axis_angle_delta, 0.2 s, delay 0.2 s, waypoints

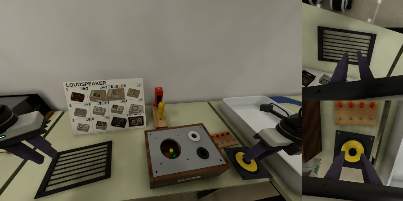R 240 -451 877, 0 1 -100, -11 -99 -1, 43. L 360 299 950, 0 0 -100, -33 95 0, 24. Base. Camera 154 -16 1308, 76 -15 -63, -19 -98 0

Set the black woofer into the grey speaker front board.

right position: 0.0 0.0 -1.5; rotation: -0.85 -0.24 0.47 0.4
left position: 0.1 0.0 -0.1; rotation: 0.39 -0.40 -0.83 0.6
base: -0.1 0.0 0.0
